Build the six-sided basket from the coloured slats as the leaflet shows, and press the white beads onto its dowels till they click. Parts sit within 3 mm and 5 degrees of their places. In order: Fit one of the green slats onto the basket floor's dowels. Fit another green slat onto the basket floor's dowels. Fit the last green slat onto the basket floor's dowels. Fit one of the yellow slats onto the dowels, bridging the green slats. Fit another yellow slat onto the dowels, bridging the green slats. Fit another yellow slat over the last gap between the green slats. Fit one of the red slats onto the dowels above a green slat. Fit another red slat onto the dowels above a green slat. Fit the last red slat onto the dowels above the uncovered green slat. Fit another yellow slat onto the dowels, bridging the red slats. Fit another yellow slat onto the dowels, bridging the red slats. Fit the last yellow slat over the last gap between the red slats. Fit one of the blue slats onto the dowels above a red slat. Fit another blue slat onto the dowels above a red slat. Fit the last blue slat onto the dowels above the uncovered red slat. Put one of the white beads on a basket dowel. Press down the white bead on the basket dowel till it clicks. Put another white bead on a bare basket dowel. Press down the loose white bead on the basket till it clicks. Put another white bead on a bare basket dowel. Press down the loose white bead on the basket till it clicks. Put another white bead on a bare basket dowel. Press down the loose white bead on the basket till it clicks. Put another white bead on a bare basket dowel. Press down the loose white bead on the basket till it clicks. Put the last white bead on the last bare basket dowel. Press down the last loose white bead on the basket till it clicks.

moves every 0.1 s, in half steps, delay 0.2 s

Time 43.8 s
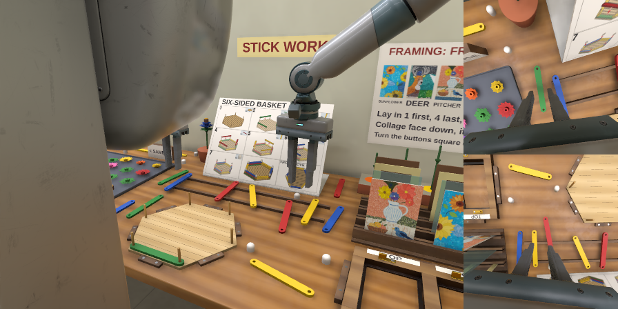C519 R551584433500600500416500554036e606467389 L449602505500600500582500443036e387504453

R552494518
R533496513501496497500 L497498499
R518496508
R510498505
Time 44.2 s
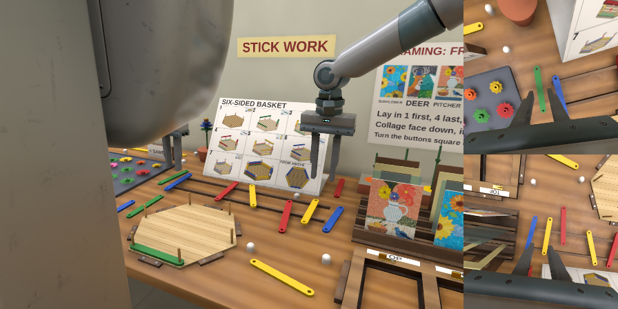C519 R564583437500600500410500544036e611470383 L449602505500600500582500443036e388504453

hold
hold
hold
hold
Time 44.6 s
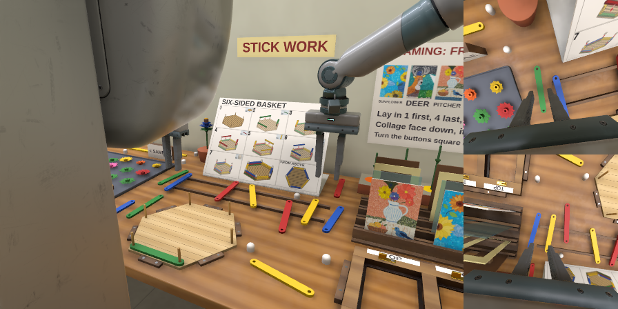C519 R566583438500600500410500544036e611470383 L449602505500600500582500443036e388504453

hold
R497498499
R495498498 L499496496
hold
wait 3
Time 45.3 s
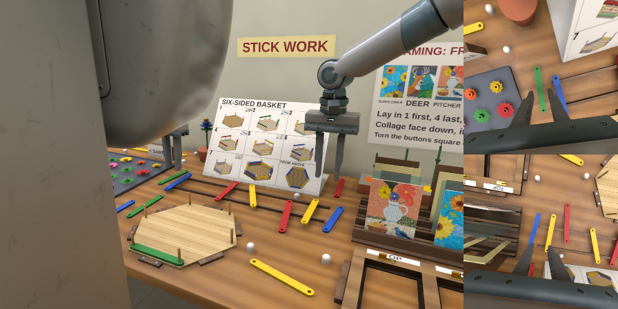C519 R565583438500600500410500544036e611470383 L449602505500600500582500443036e387503453

L497514497500500500491
L497532497
L497544497
L497544497
L499532498
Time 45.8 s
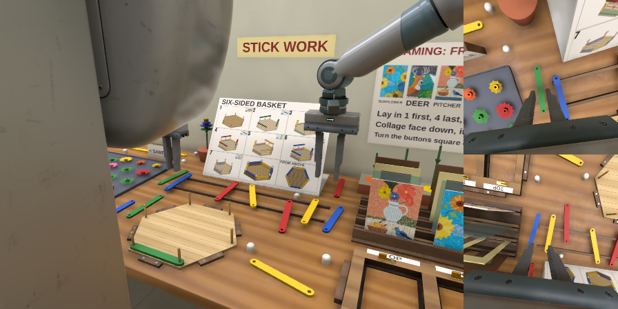C519 R565583438500600500410500544036e611470383 L448606504500600500582500443027e388506453

L499520496
L499506498
hold
hold
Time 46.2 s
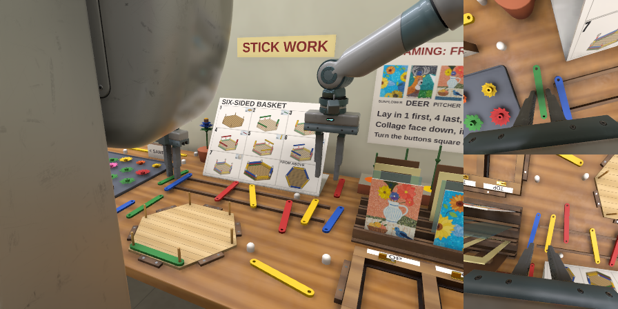C519 R565583438500600500410500544036e611470383 L448610504500600500582500443027e390508452

L499498498500500500473
hold
hold
hold
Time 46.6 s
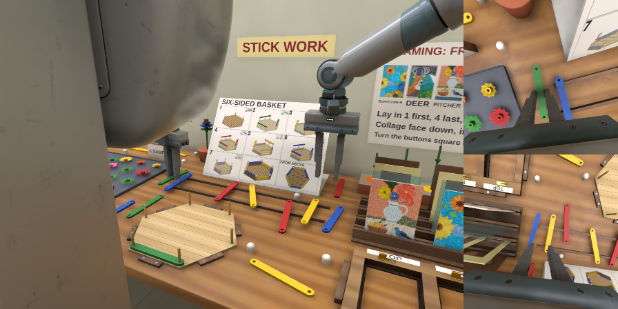C519 R565583438500600500410500544036e611470383 L448610504500600500582500443017e390508452

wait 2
L499476498
L498452494
L501420480500504500500e467456509
L504404455500510500500e454446509
L509408415500518500500e444448505
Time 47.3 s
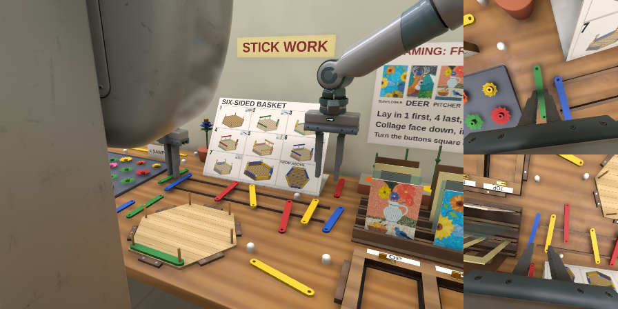C519 R565583438500600500410500544036e611470383 L448606504500600500582500443017e387505453

L513426379500524500500e444458499
L516452350498530501500
L519474336497532499500
L521490329496532500500
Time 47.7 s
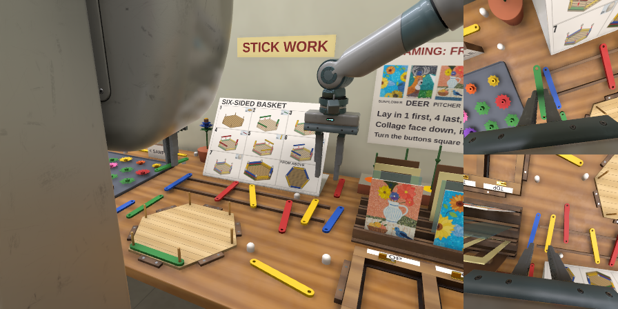C519 R565583438500600500410500544036e611470383 L450592488500600502575501434017e377497453

L521498329496530500500
L520504337498530501500
L518508349498526501500e507520497
L516514371498520501500
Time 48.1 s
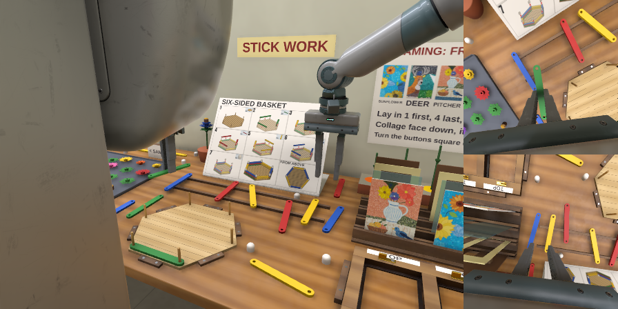C519 R565583438500600500410500544036e611470383 L453590465500600501564501423017e373499451

L512518399498514501500
L507524431
L503526458
L500524478
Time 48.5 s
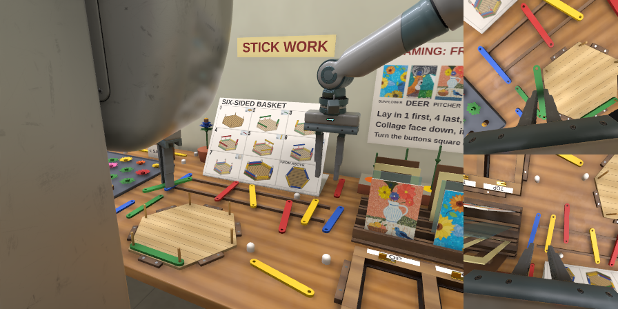C519 R565583438500600500410500544036e611470383 L456593443499600500554501416017e375503450

L501518491499500498500
hold
L499504498
hold
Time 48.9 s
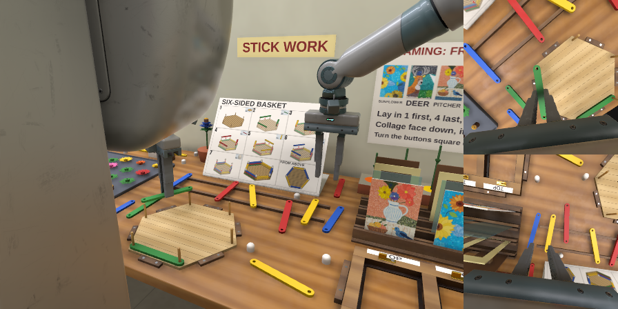C519 R565583438500600500410500544036e611470383 L456597441500600500554500416017e375506450

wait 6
L497500499
L497502497
L497504497
L497506497
L497508499
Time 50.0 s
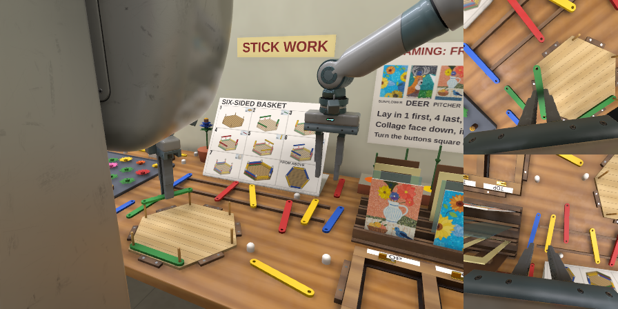C519 R565583438500600500410500544036e611470383 L456597441500600500554500416017e375506449

L497510499
L499512498
L499512498
L499514498
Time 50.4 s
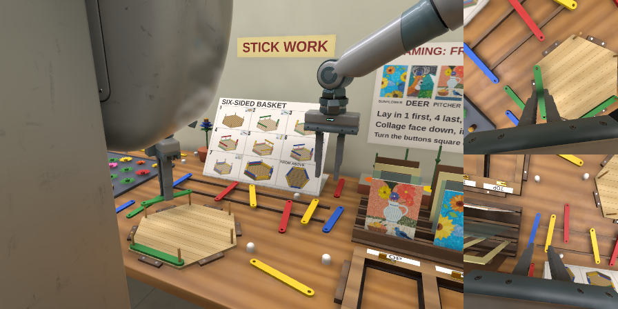C519 R565583438500600500410500544036e611470383 L456599441500600500554500416017e375507449

L499514498
L499514498
L499514498
L499514498
